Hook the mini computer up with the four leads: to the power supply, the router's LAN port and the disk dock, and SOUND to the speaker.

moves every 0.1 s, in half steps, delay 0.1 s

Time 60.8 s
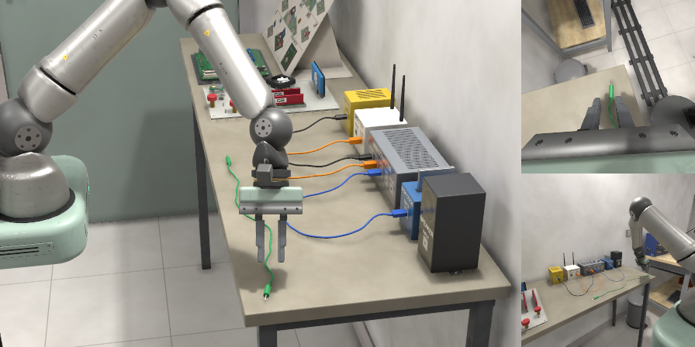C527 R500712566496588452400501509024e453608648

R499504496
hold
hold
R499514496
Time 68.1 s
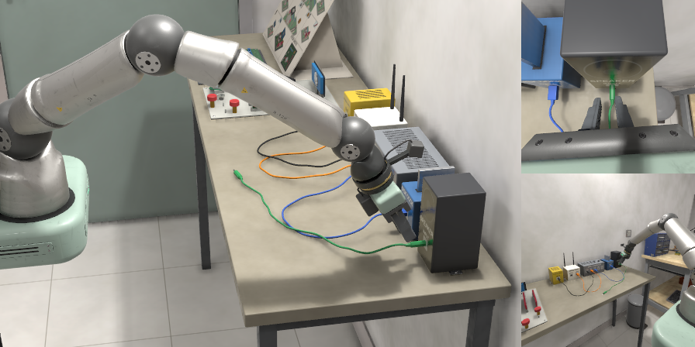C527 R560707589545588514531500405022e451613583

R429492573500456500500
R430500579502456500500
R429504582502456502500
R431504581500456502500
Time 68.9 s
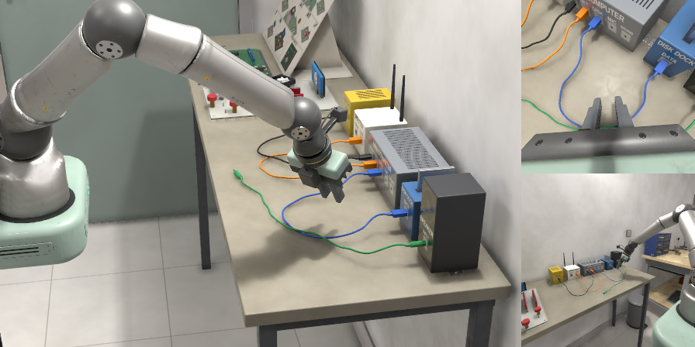C527 R528707623526588539583500445022e440605578

R430504577500456500500
R430502579500456500500
R428502578500458502500
R428504578500458502500
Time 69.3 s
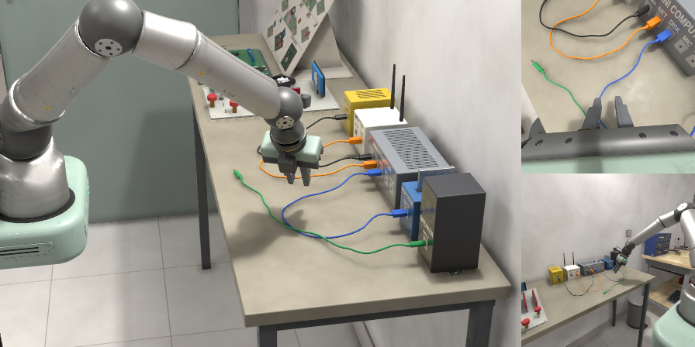C527 R512707641512588546597500476022e440604579

R430504577502456500500
R430504575500456500500
R429506573500458500500
R435510572500458500500
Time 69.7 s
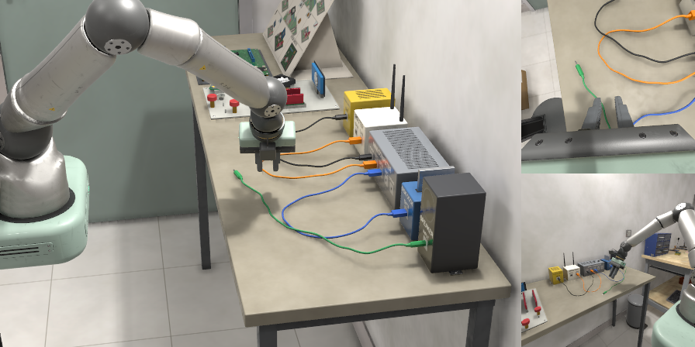C527 R496708658496588547600500510022e443605582

R443516562500458502500
R459520547500466502500
R475520529500476500500
R491514514500488500500
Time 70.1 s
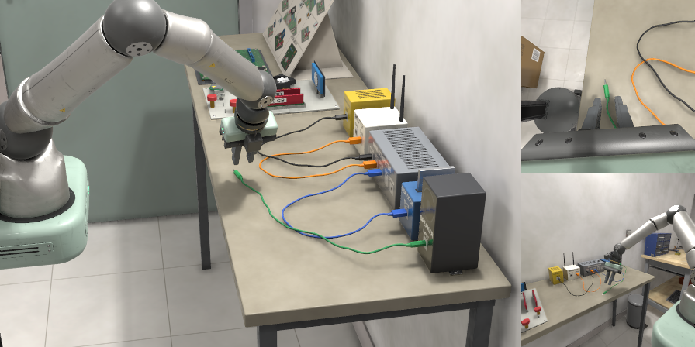C527 R485712670482588544593500537022e449609587

hold
hold
hold
R499514504
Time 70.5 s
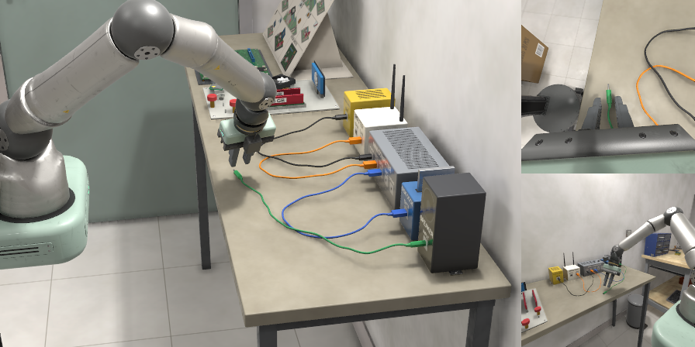C527 R484713671481588543592500540022e450610587

R496528509
R496534511
R496532511
R498524509500502498500
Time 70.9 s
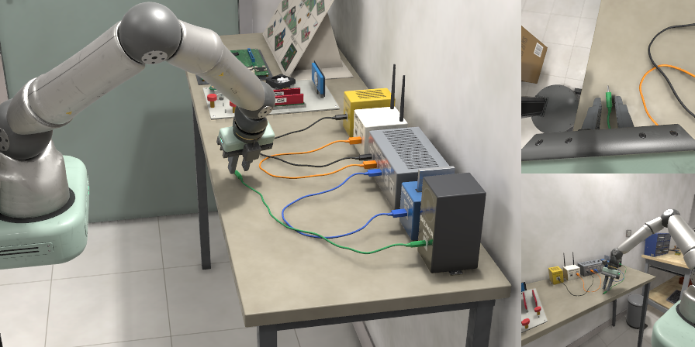C527 R483720674481588543592500540022e454613589

R499516504
hold
R500502500
R500500500
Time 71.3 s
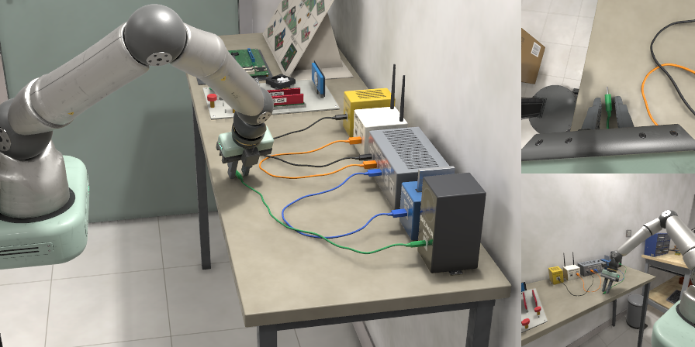C527 R483722674482588543592500539022e455613590

hold
R500500500500500500478
hold
hold
hold
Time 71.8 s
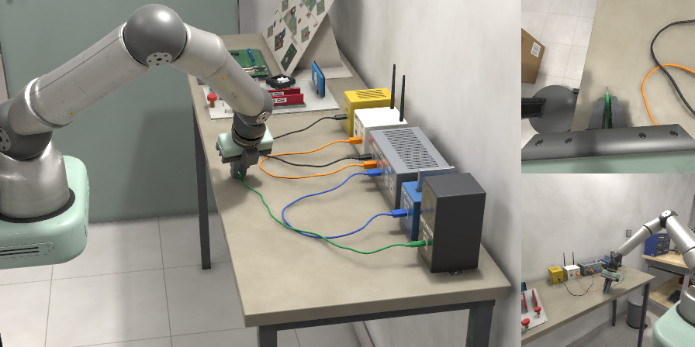C527 R483722674482588543592500539009e455613590

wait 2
R502478500500508500500
R506452499500518500500
R519434492500536500500
R537428482500552502500
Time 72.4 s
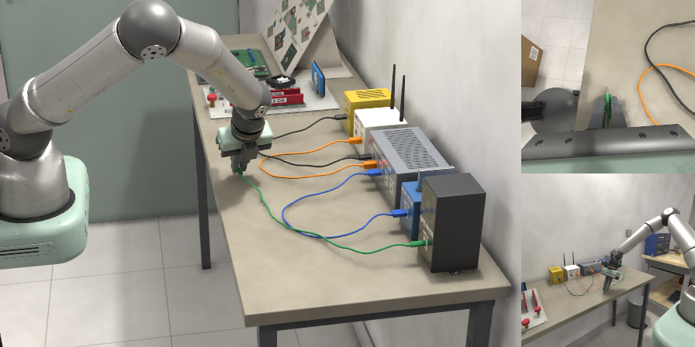C527 R484715674487588545596499529009e448606590

R561442467500558502500
R583464455500560500500
R593484447500560500500
R592496443500558500500
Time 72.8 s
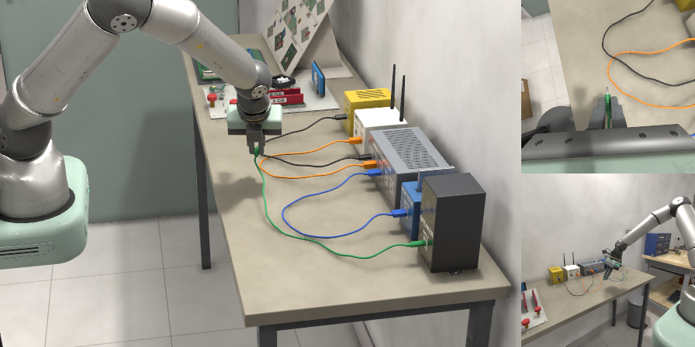C527 R499704666507588546599500484009e440598591

R594500442500560498500
R595500444498560498500
R592500443498558500500
R594502442500560500500
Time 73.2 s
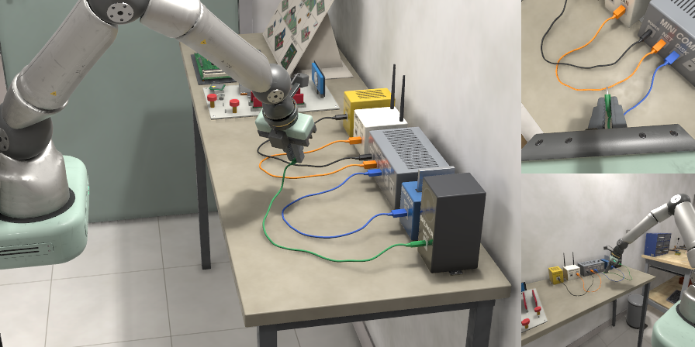C527 R520704653527589538582500442009e442597598

R594504442500560498500
R591510447498558498500
R585524456498560500500
R575534468498558500500
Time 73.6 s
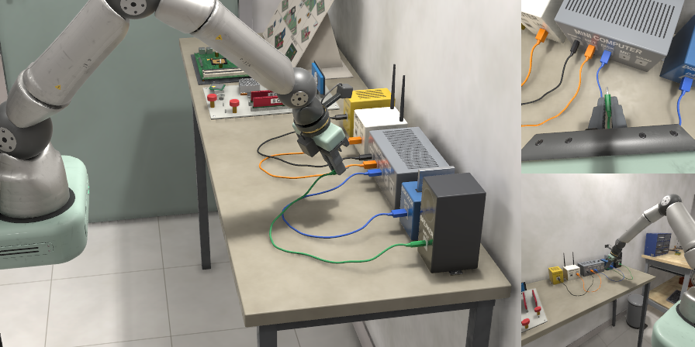C527 R541706640541589522547501412009e449600611

R556536485498546498500
R534532495500534498500
R514520499500518500500
hold
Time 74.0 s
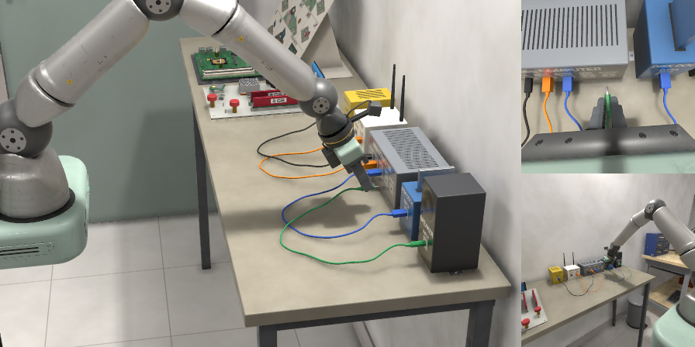C527 R552713637546588508517500401009e455605623

hold
hold
hold
hold
R508500500
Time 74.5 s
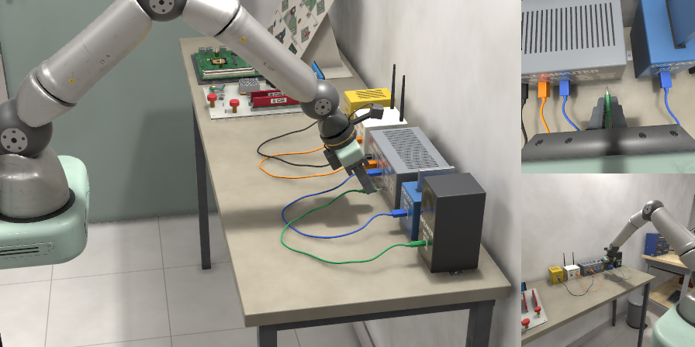C527 R552713637546589508516500401009e455605623

R516500501500502498500
R519500502
R515500503
R513500502
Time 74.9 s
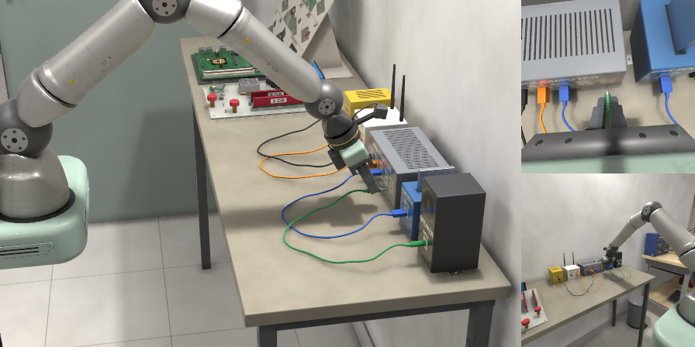C527 R555713638546588507516500401009e456607624

R511500502
R517500503
R523500503
R526500505
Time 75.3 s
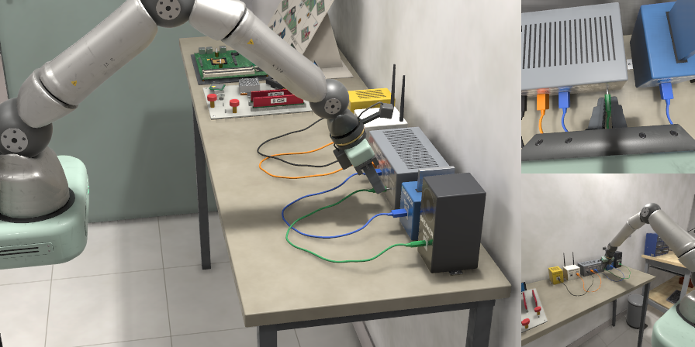C527 R559713638546588507515500401009e458609624

R526500505
hold
R517498505
hold
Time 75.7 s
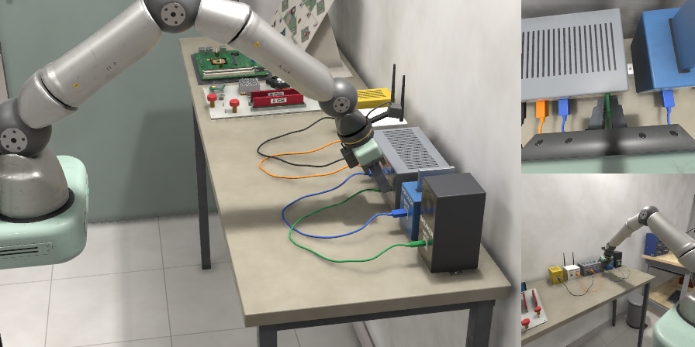C527 R560713638544589507516500401009e460611625

hold
R507500503
R498500500
hold
